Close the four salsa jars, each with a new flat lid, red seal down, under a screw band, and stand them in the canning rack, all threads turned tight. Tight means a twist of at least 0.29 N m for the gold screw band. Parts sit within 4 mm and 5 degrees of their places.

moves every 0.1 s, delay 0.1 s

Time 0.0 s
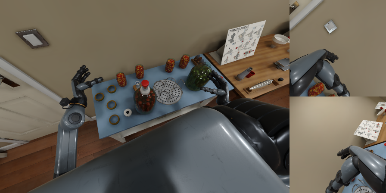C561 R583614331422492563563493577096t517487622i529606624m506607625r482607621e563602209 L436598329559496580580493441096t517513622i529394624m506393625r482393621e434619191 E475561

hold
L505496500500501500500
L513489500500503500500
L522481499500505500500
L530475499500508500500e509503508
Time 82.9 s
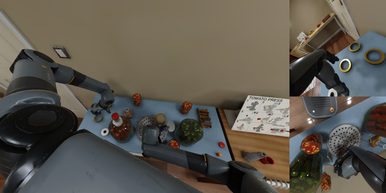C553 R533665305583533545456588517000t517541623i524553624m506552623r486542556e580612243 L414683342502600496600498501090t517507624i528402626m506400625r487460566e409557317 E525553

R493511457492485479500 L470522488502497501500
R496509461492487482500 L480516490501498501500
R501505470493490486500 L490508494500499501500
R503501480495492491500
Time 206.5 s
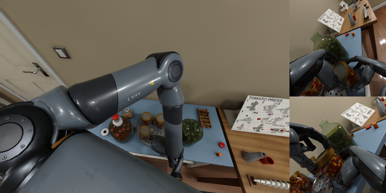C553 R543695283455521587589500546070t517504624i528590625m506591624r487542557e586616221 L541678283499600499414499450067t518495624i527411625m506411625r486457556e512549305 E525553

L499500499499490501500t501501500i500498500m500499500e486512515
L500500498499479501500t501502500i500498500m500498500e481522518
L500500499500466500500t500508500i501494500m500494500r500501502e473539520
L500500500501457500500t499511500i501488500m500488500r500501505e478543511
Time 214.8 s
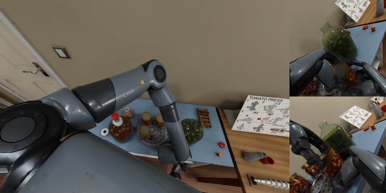C553 R543695283460521589591499541070t518504624i528591624m506591624r486543557e585617220 L541679283499600499442499418065t517493624i527412625m506412625r486457556e504561312 E525553

Rt500499500i500501500m500501500
Rt500499500i500502500m500501500
Rt500499500i500502500m500502500
Rt500499500i500502500m500503500 Lt504463494i499520499m500519497
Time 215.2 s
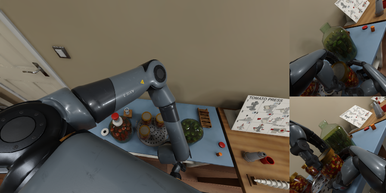C553 R543695283459521589591499542075t518500623i528593625m506592624r486543557e585617220 L541679283499600499441499419065t512493623i527412625m506411624r486457556e503561312 E525553

R502498496t500493500i501507500m500508500r500499503
R506495487t499488498i501510500m500512500r500499505 Lt506463494i499520498
R510492480t499489498m500511500r500499505 L500495500
R512491475t500495499i500504499m500505500r500499505 L500485500t507463494
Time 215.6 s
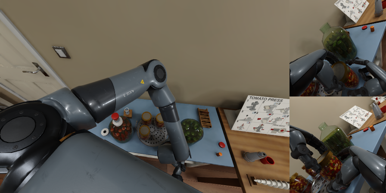C553 R545693278458522588590499543096t517489622i529604624m506604624r487542561e589615218 L541679283499600499441499420065t512493623i527412625m506412625r486457556e503561312 E525553

R511490476t500499500r500499505 L500476500500498500500
R508490481r500499504 L499473499500494500500
R505493487 L498477499500488500500
R502497494 L496482500500481500500t506462493
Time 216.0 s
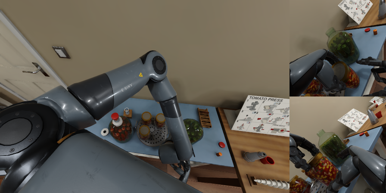C553 R549689270458522588590499543096t517488622i529601625m506606624r487541566e594612215 L541670283499600499446499416065t514494624i527412625m506412625r486457556e503555314 E525553

L494486501500477500500
L492488502501476500500
L490488503501475500500
L487488505500475500500
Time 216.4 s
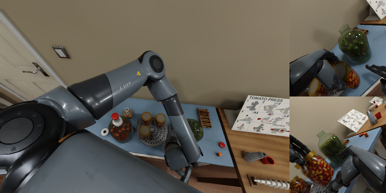C553 R549689269458521588590499543096t517488622i529601625m506606624r487541566e594612214 L538665284500600500478500402065t516494624i527412625m506412625r486457556e501556315 E525553

L484487509500475500500
L483487514500475500500
L483488517500475500500
L484489520501476500500
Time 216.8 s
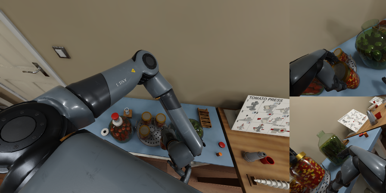C553 R549689269458521588590499543096t517488622i529601625m506606624r487541566e594612214 L531660289500600499517499402065t516494624i527412625m506412625r486457556e497558318 E525553

L486491523501475500500
L489496524500475500500
L492500522500477500500
L494505517501481500500
